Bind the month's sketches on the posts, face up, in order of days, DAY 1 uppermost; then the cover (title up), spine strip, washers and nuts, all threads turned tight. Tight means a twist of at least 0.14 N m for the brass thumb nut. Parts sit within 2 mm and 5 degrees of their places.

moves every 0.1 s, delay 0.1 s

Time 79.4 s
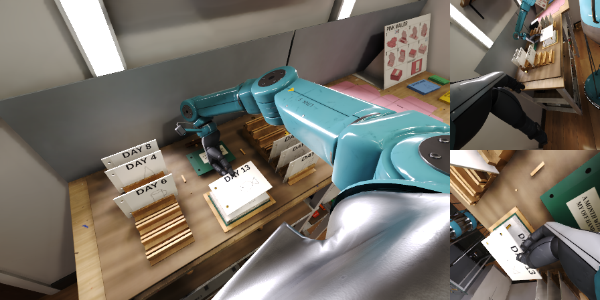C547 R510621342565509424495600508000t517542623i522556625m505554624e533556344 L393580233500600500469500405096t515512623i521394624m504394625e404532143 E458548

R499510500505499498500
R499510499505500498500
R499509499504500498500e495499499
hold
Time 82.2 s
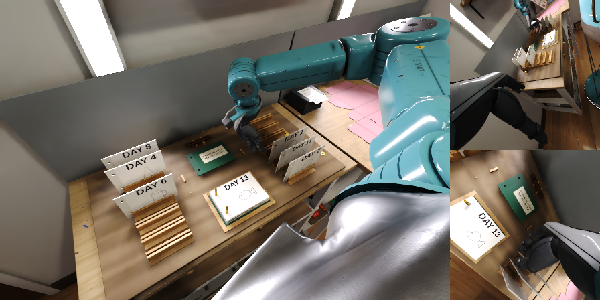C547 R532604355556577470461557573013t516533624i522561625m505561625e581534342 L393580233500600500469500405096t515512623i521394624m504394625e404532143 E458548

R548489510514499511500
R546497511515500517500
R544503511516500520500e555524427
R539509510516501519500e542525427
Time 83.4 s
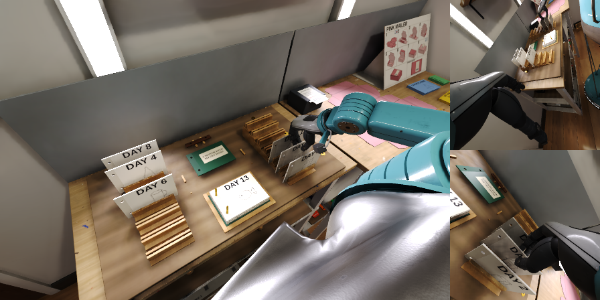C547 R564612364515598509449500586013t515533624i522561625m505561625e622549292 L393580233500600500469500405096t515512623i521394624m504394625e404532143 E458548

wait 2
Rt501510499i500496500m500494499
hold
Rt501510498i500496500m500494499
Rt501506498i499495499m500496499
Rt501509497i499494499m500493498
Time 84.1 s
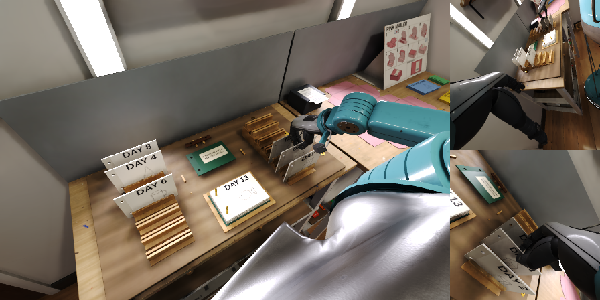C547 R564612364515598509449500586001t516541624i522557625m505556625e622549292 L393580233500600500469500405096t515512623i521394624m504394625e404532143 E458548

Rt501512496i499494498
Rt501513495i500493498m499493497
Rt501515495i500491497m500492496
Rt501516494m500491495
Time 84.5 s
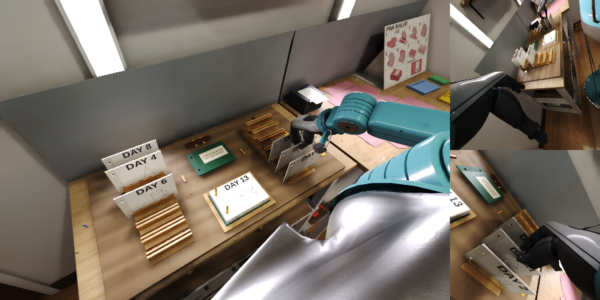C547 R564612364515598509449500586000t516541624i521555625m504555625e622549292 L393580233500600500469500405096t515512623i521394624m504394625e404532143 E458548

Rt501516493i499491496m501491495
hold
hold
hold
R500494500e500503498
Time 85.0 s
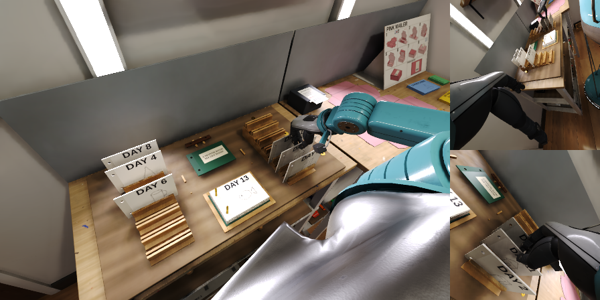C547 R564612364515598509449500586000t516541623i521554625m503554624e622549292 L393580233500600500469500405096t515512623i521394624m504394625e404532143 E458548

R499485501
R495471501497500498500
R491459501493500496500
R486452501488501493500e490487536
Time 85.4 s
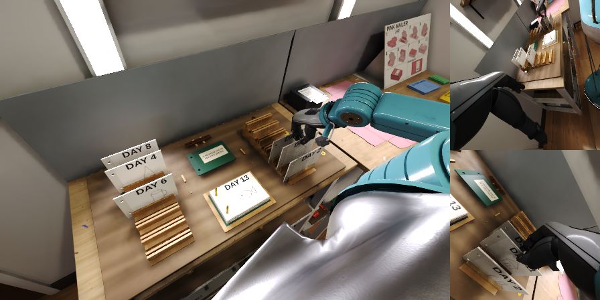C547 R563605365516598507449502586000t516541623i521554625m503553624e622548293 L393580233500600500469500405096t515512623i521394624m504394625e404532142 E458548

R479452499483500490500
R467468492480500488500
R456488484479500487500
R449504479478500487500
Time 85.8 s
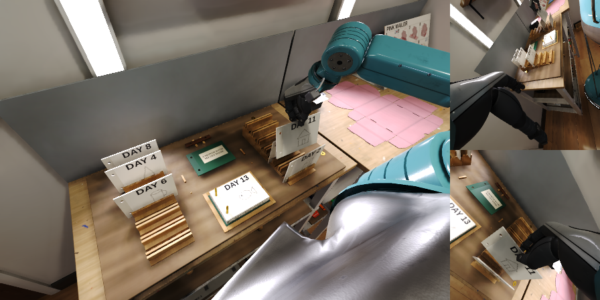C547 R554587362529595485451528582000t516542623i521555625m503553624e614541313 L393580233500600500469500405096t515512623i521394624m504394625e404532143 E458548

R445514476477500487500
R445519476477500486500
R448521478477500486500e430492543
R456525483477500487500e431498532
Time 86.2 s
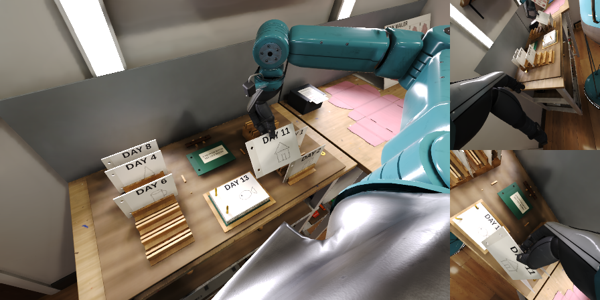C547 R532591351547577456460563567000t516542623i521555625m503553624e590534338 L393580233500600500469500405096t515512623i521394624m504394625e404532143 E458548

R465528488477500488500
R472532492476500488500
R475533494476500488500
R479532496478500488500
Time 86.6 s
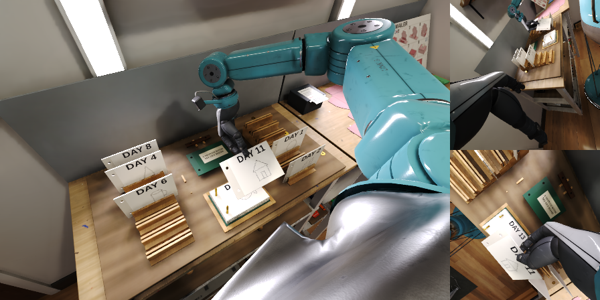C547 R517602345559546434476589539000t516542623i521555625m503553624e561537348 L393580233500600500469500405096t515512623i521394624m504394625e404532143 E458548

R483529497480500489500
R490522498486500491500
R496514499492500494500
R500507500497500497500
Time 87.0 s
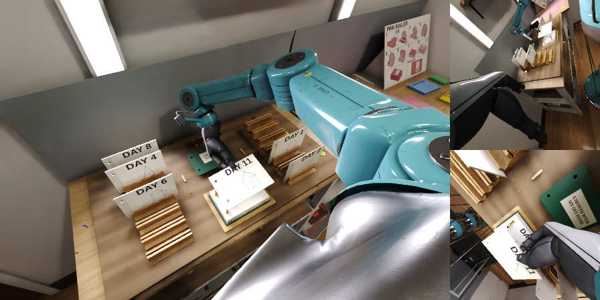C547 R510613342564514425492599511000t516542623i521555625m503553624e538550347 L393580233500600500469500405096t515512623i521394624m504394625e404532142 E458548

hold
hold
hold
hold
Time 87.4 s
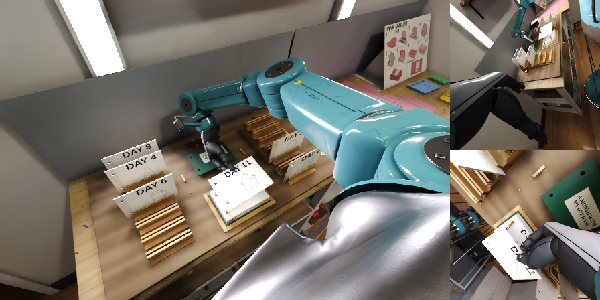C547 R510614342565510424494600508000t516542623i521555625m503553624e535553346 L393580233500600500469500405096t515512623i521394624m504394625e404532143 E458548

hold
R500502500
R500505501
R500508501
R500510500
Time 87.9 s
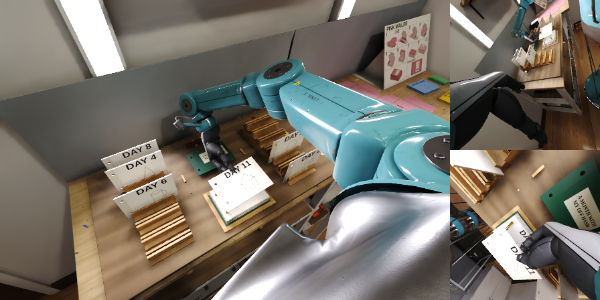C547 R510616343565510424494599508000t516542623i521555625m503553624e535553346 L393580233500600500469500405096t515512623i521394624m504394625e404532143 E458548

R500509500
R499508500
R499507500501500499500
R500507500
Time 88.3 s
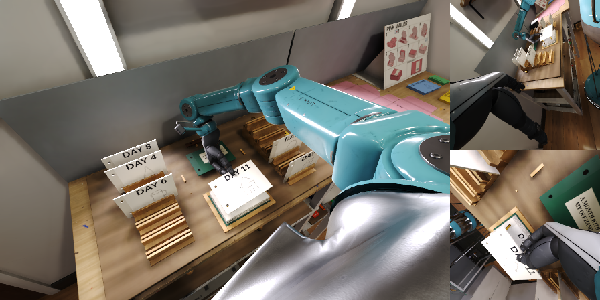C547 R509620343565510424495599508000t516542623i521555625m503553624e533556345 L393580233500600500469500405096t515512623i521394624m504394625e404532143 E458548

R500508500502500498500
R500509499503500496500
R499509499504500495500
R499508500504500496500
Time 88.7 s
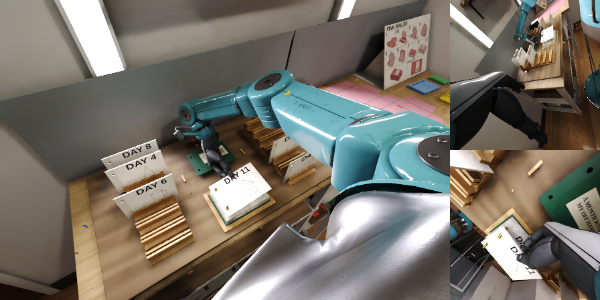C547 R509623342565510425499599512000t516542623i521555625m503553624e531558343 L393580233500600500469500405096t515512623i521394624m504394625e404532143 E458548

hold
R500501500
hold
hold
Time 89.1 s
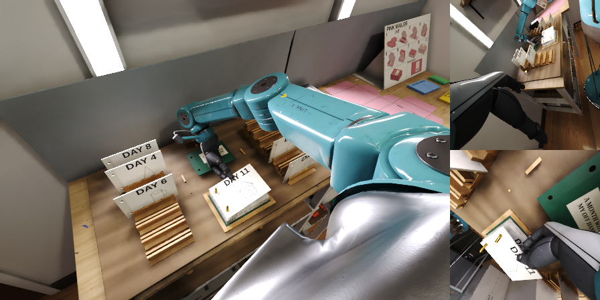C547 R509625342565510425501599515000t516542623i521555625m503553624e529559343 L393580233500600500469500405096t515512623i521394624m504394625e404532143 E458548

R501500500503500501500t499502500i500495499m501499500
R501499499506499504500t499500500i500499500m500499500e513487507
R501498499510499507500t500499500i500501500m500501500
R502498498514499509500t500500499i500503499m499501499
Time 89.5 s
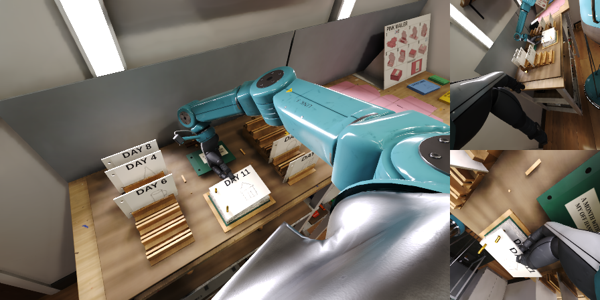C547 R509625342566517427497598521000t515539624i522555625m503554625e532556344 L393580233500600500469500405096t515512623i521394624m504394625e404532143 E458548

R502499498515498511500t500499499m500502499
R502499498515498512500t500498499i500503500m500502499
R502500498515499512500t500496500i500503501m500504500
R502500498514500512500
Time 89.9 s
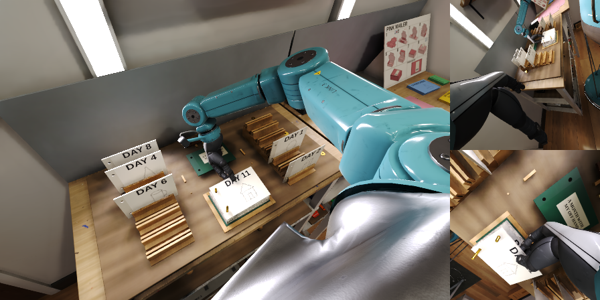C547 R510626342562544435481589542004t515538623i522558625m503557624e545548348 L393581233500600500469500405096t515512623i521394624m504394625e404532143 E458548

R502501500513500512500t500498500m500502500
R503501504512499511500i500501500e524490500
R506500514510499509500m500499500
R507497524507500506500
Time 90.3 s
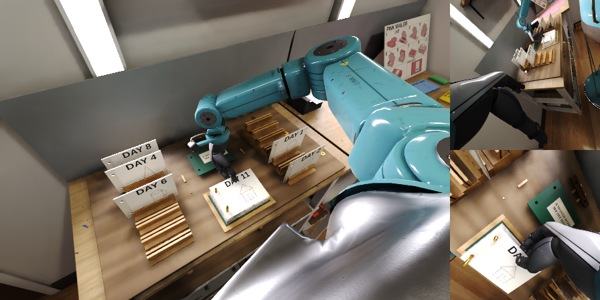C547 R511627343553565446466575557009t515536623i522560625m503560624e557544348 L393580233500600500469500405096t515512623i521394624m504394625e404532143 E458548

R505488526503501503500
R500477522501502502500t500499501m500501500
R488467514500503502500t500498501i500501500m501502501
R474462508500503502500t500498501
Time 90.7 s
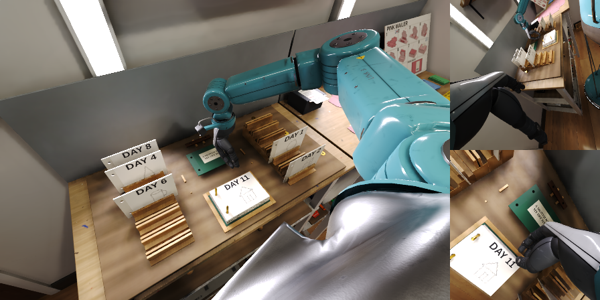C547 R512620353549570448464570561010t515535624i522560625m503560624e563541348 L393580233500600500469500405096t515512623i521394624m504394625e404532142 E458548

R460463507503503503500t500498501e476485503
R451465509506502505500e468484503
R447467510508502505500t500499500e465485501
R447468509509503505500e464485499
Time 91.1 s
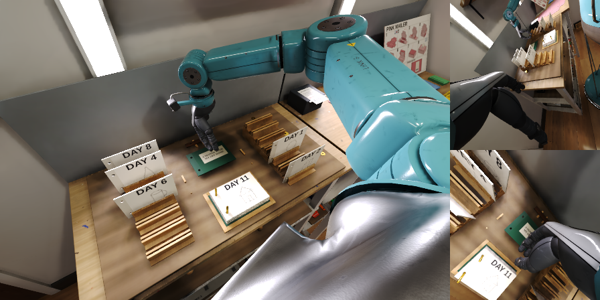C547 R493604357542576451462564567013t515533625i522561625m504561625e554535349 L393580233500600500469500405096t515512623i521394624m504394625e404532143 E458548

R447469508509502506500
R447472505510501507500
R446480496513500507500
R445490486517499507500
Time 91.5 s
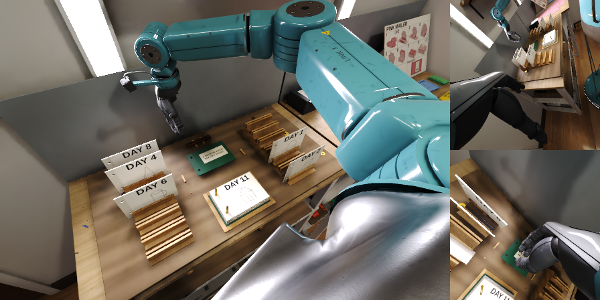C547 R470592360534586461459550576013t515533624i522561625m504561625e537529348 L393581233500600500469500405096t515512623i521394624m504394625e404532143 E458548

R444498478520498508500e462492488
R447503474521497509500e462494486
R458509477520497508500e469499487
R470515483518497508500e475503489
